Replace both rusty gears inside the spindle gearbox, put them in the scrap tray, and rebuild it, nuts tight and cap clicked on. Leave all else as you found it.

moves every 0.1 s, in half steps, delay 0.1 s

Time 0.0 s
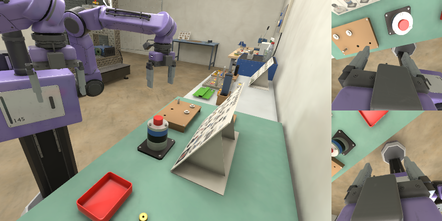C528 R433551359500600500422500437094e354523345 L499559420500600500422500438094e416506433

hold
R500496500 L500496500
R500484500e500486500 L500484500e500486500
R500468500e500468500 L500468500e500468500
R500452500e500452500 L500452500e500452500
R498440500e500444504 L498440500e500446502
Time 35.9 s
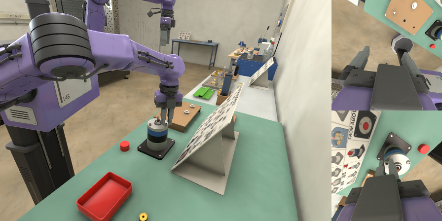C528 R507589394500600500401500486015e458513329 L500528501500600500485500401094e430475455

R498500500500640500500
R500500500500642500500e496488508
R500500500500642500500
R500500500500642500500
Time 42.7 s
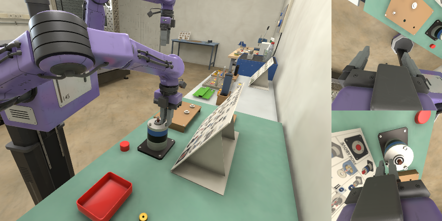C528 R507589394500600500417500555015e458512330 L500528501500600500485500401094e430475455

R500498500500640500500
R500498500500640500500
R500500500500642500500
R500500500500642500500
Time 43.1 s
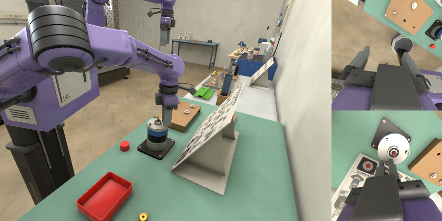C528 R507589394500600500485500599015e457510331 L500528501500600500485500401094e430475455

R500500500500642500500
R500500500500642500500
R500500500500642500500e494486512
R500500500500642500500
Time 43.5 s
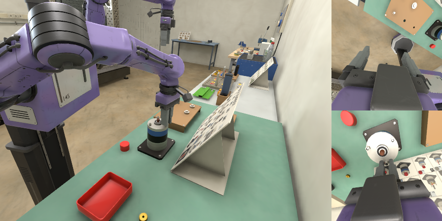C528 R507589394500600500564500577015e457509332 L500528501500600500485500401094e430475455

R500500500500640500500
R498498500500640502500
R500500498500638502500
R500504500500626500500
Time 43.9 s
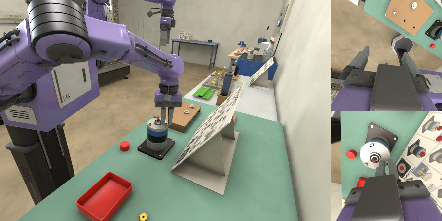C528 R507589394500600500600500505015e455507334 L500528501500600500485500401094e430475455

R500508498500606500500
R498506500500570500500
R498504500500536500485
hold
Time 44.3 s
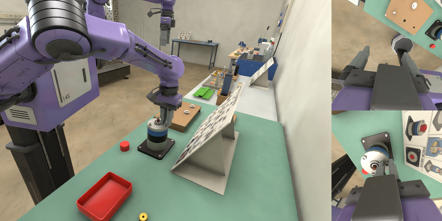C528 R507590394500600500586500449015e455506335 L500528501500600500485500401094e430475455

hold
hold
R500500500500490500500
R500500500500450500500
R500500500500404500500e502504496
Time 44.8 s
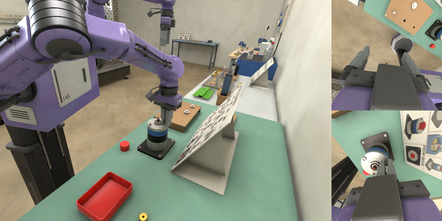C528 R507590394500600500585500448009e455506335 L500528501500600500485500401094e430475455

R500500500500370500500
R500500500500358500500
R500500500500354500500
R500500500500354500500
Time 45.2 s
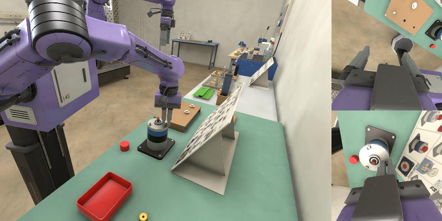C528 R507590394500600500599500510009e456507334 L500528501500600500485500401094e430475455

R500500500500352500500
R500500500500352500500
R500500500500352500500
R500500500500354500500
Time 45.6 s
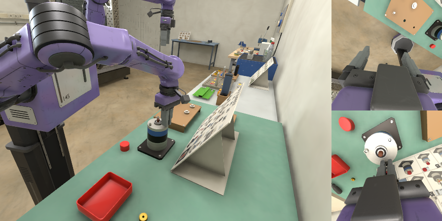C528 R507590394500600500556500583009e457510332 L500528501500600500485500401094e430475455

R500500500500354500500e502506496
R500500500500352500500
R500500500500352500500
R500500500500352500500
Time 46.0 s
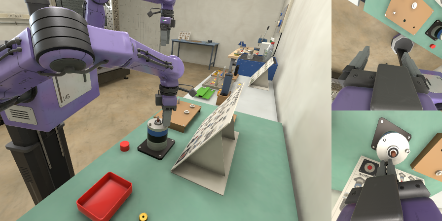C528 R507590394500600500473500596009e457511331 L500528501500600500485500401094e430475455

R500500500500354500500
R500500500500352500500
R500500500500352500500
R500500500500352502500
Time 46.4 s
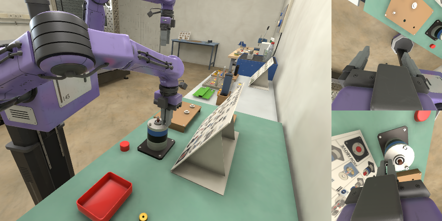C528 R507590394500600500409501541009e458513330 L500528501500600500485500401094e430475455

R500500500500354502500e502502500
R500500500500354502500
R500500500500352500500
R500500500500352500500
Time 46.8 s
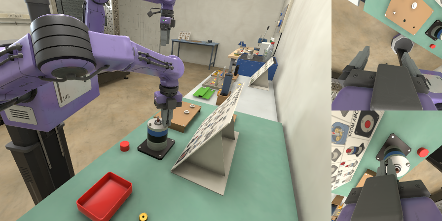C528 R507590394500600500410500457009e458513329 L500528501500600500485500401094e430475455

R500500500500352500500
R500500500500360500500
R500498500500402500500
R500494500500448502500
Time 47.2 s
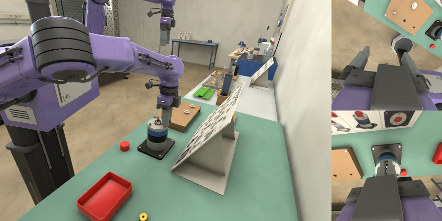C528 R507590394500600500474500403009e458514329 L500528501500600500485500401094e430475455

hold
hold
hold
hold
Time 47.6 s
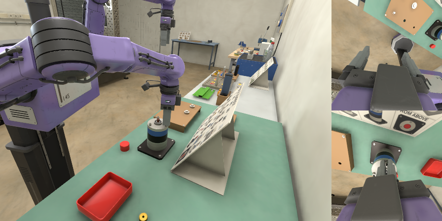C528 R508589394500600500497500400009e459514329 L500528501500600500485500401094e430475455

R498472494500508500500
R496448482500522500500
R495446454500560498500
R492470424500596500500e467474445
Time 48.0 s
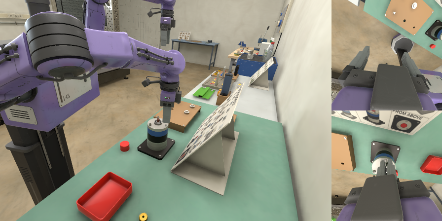C528 R507584392500600500489500401009e457513328 L500528501500600500485500401094e430475455

R492508402500622500500
R490540394500632502500
R490562394500634502500
R490572396500636500500
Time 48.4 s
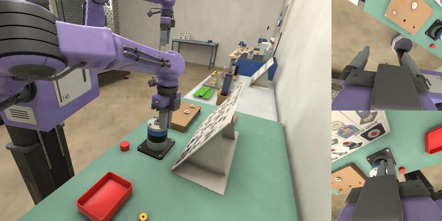C528 R506586376500600500428500431009e452510317 L500528501500600500485500401094e430475455

R490576396500636500500
R490578396500634500500
R490586402500624500500
R492594414498610500500
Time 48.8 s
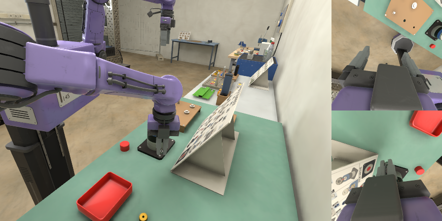C528 R504599358500600501400500504009e447515305 L500528501500600500485500401094e430475455

R493598442498576500500
R497594470498542500500
R498576490
R500556498
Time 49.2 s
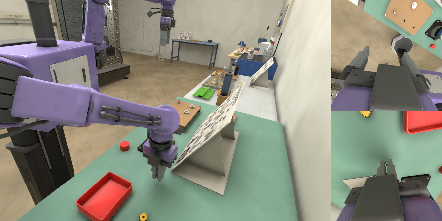C528 R503615349500600500410500545009e446522299 L500528501500600500485500401094e430475455

R500532500
hold
hold
hold
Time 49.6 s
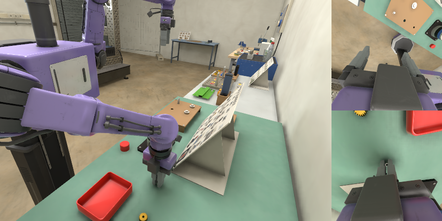C528 R504620349500600500411500545009e448526300 L500528501500600500485500401094e430475455

hold
R498502500502500500513
hold
hold
hold
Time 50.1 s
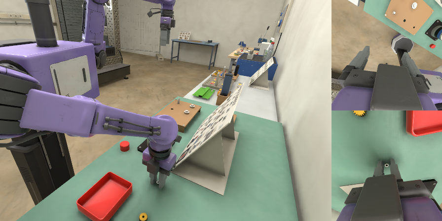C528 R503621349500600500411500545022e448526299 L500528501500600500485500401094e430475455

R500494502
R500468502
R500436504500504500494
R500404520500526500500
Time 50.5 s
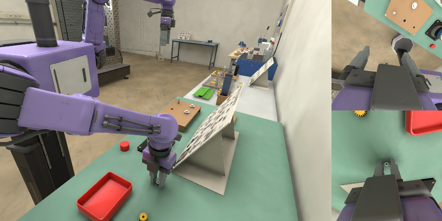C528 R503618349500600501411500545022e448525299 L500528501500600500485500401094e430475455

R497390542500554500500
R495390570500588502500e501442536
R492398592500614502500
R492404604500630502500
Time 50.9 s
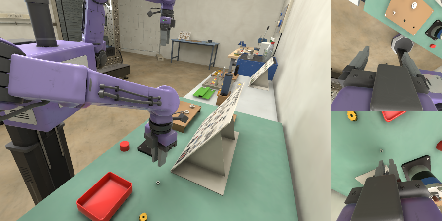C528 R503600356500600501432500573016e445517301 L500528501500600500485500401094e430475455

R492410608500638502500
R490420608500640502500
R490434608500640500500
R490458608500640500500
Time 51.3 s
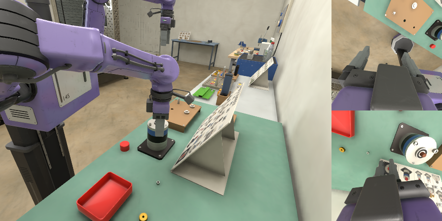C528 R501585375500600500506500600016e448509311 L500528501500600500485500401094e430475455

R492478608500640500500
R494492608500640500500
R492500606500638500500
R492506598502628500500e518498580
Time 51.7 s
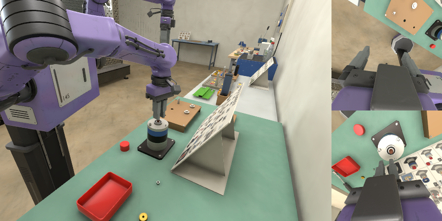C528 R500581393500600499577500563016e453506325 L500528501500600500485500401094e430475455

R492514586502610500500
R495524556502574500500
R497532528500540500500
R500526508
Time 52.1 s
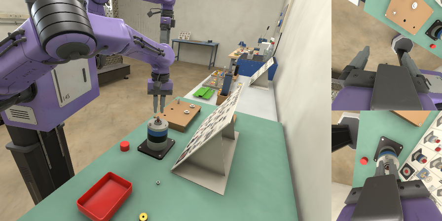C528 R499584407500600500600500509016e456506337 L500528502500600500485500401094e430475455

hold
hold
hold
hold
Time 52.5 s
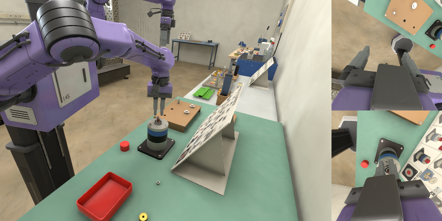C528 R499586407500600500600500506016e457508339 L500528501500600500485500401094e430475455

R498518500
R498534500
R500534498
R500520500500500498484
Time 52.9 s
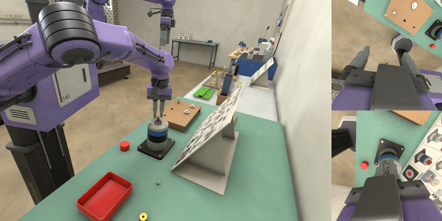C528 R499590407500600500600500506016e457509339 L500528501500600500485500401094e430475455

hold
hold
hold
R500502500500492500500
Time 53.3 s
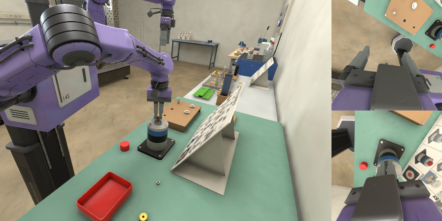C528 R499591407501600500600499506009e458510339 L500528501500600500485500401094e430475455

R500502500500452500500
R500502500500404502500
R500502500500370500500
R500502500500356500500
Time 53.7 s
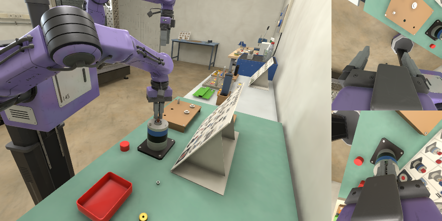C528 R499591407500600500593500538009e458510338 L500528501500600500485500401094e430475455

R500502500500352500500
R500502500500352500500
R500502500500352500500
R500502500500352500500e502504498
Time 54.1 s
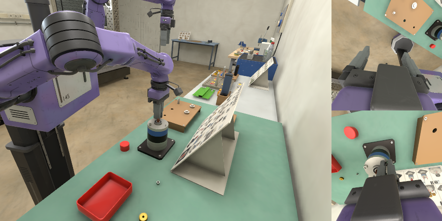C528 R499591407500600500532500595009e459512337 L500528501500600500485500401094e430475455

R500502500500350500500
R500502500500350500500
R500502500500350500500
R500502502500352500500
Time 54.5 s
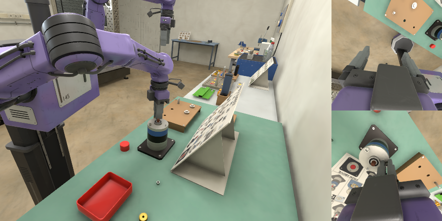C528 R499591407500600500448500585009e459513337 L500528501500600500485500401094e430475455

R500502502500352500500
R500502502500352500500
R500502502500350500500
R500502502500350500500
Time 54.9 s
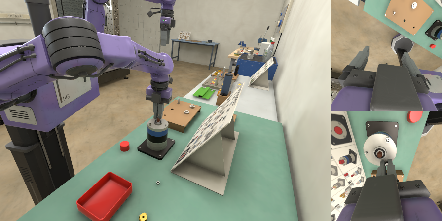C528 R499591407500600500401500515009e460514336 L500528501500600500485500401094e430475455

R500502502500352500500
R500502502500352500500e500500502
R498502502500352500500
R498502502500350500500
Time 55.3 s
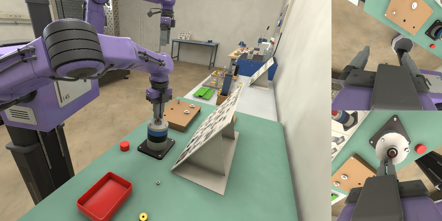C528 R499591407500600500418500443009e460515335 L500528501500600500485500401094e430475455

R498502502500350500500
R498502500500358500500
R498502500500400500500
R498502500500446500500
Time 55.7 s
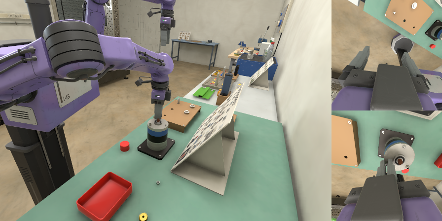C528 R499591407500600500500500400009e460515335 L500528501500600500485500401094e430475455

hold
hold
hold
hold
R498502500500500500510
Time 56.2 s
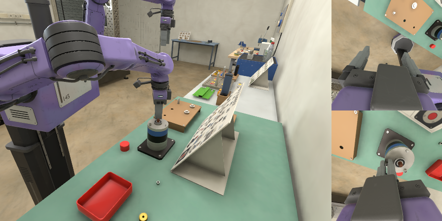C528 R499591407500600500514500401009e460515335 L500528501500600500485500401094e430475455

R498502500500500500506
hold
hold
R500496500500516500500
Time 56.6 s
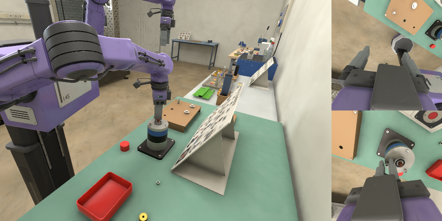C528 R499591407500600500514500401015e460515335 L500528501500600500485500401094e430475455

R500490500500546500500
R500486500500582500500
R500490500500612500500
R500494500500630502500e498492506
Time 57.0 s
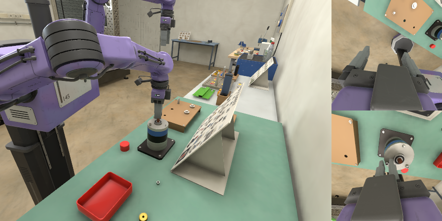C528 R499589407501600500484500401015e460515335 L500528501500600500485500401094e430475455

R500500500500638502500
R500500500500640500500
R500500500500642500500
R500500500500642500500
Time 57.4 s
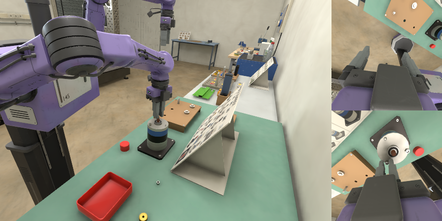C528 R499589407500600500418500443015e459514336 L500528501500600500485500401094e430475455

R500500500500642500500
R500500500500642500500e496492502
R500500500500642500500
R500500500500640498500
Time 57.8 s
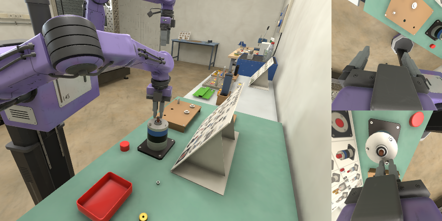C528 R499589407500600500401500513015e459513336 L500528501500600500485500401094e430475455

R498500500500640500500
R498500500500642500500
R500500500500642500500
R500500500500642500500e496490506
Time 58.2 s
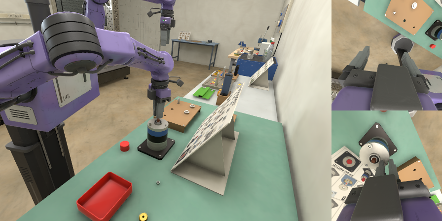C528 R499589407500600500453500588015e459512336 L500528501500600500485500401094e430475455

R500500500500640500500
R500500500500642500500
R500498500500642500500
R500498500500642500500
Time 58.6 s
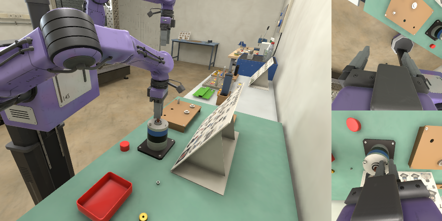C528 R499589407500600500534500594015e458511337 L500528501500600500485500401094e430475455

R500500500500640500500
R500500500500640500500
R500500500500642500500e494488510
R500504498500638500500
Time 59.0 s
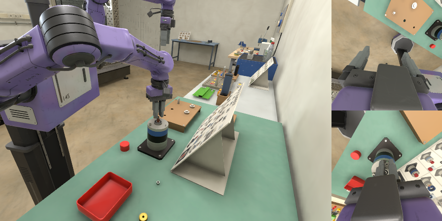C528 R499589407500600500592500538015e458510338 L500528501500600500485500401094e430475455

R500510498500630500500
R498512500500602500500
R498508500500562500500
R500504500500526500485
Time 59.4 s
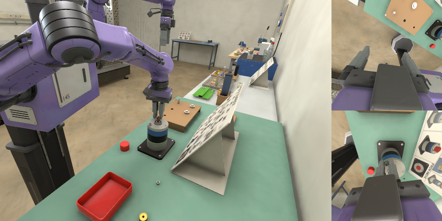C528 R499591407500600500595500469015e457508339 L500528501500600500485500401094e430475455

hold
hold
hold
R500500500500474500500
R500500500500428500500
